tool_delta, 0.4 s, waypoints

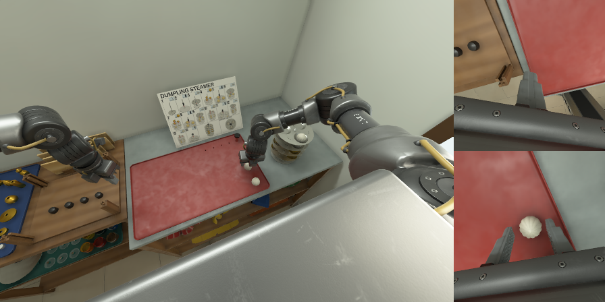R 109 701 428, -2 98 20, 99 0 12, 52. L -423 559 264, 0 100 0, 99 0 -14, 0. Base. Head -22 54. Camera 746, 0 81 58, 100 0 0

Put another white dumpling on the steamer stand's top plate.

R496500517500500500500 L500500500500500500501 B500500500 E500500
